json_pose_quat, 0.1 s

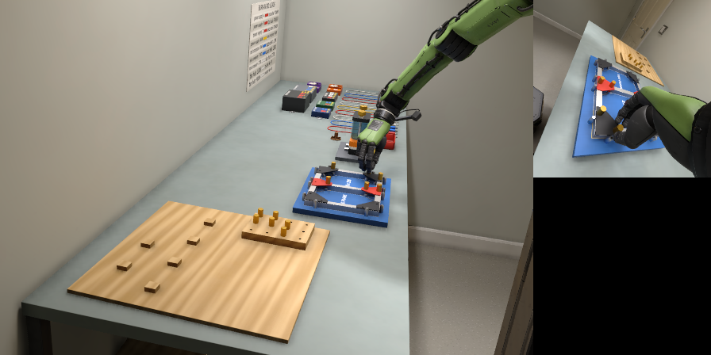R -51 -591 57, 5 -1 -100, 100 5 5, 15, tips 15 32 124, 24 61 126, 7 62 126, -10 42 60. Base. Camera 1280 227 592, -69 -63 -36, -70 72 7
{"arm": {"position": [-0.051, -0.591, 0.057], "rotation": [0.022, 0.689, 0.725, 0.011], "gripper": 0.015, "thumb": [0.015, 0.032, 0.124], "index": [0.024, 0.061, 0.126], "middle": [0.007, 0.062, 0.126], "ring": [-0.010, 0.042, 0.060]}, "base": [0.000, 0.000, 0.000]}

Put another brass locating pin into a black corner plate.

{"arm": {"position": [-0.051, -0.590, 0.065], "rotation": [0.022, 0.672, 0.741, 0.012], "middle": [0.006, 0.062, 0.126], "ring": [-0.010, 0.041, 0.065]}}
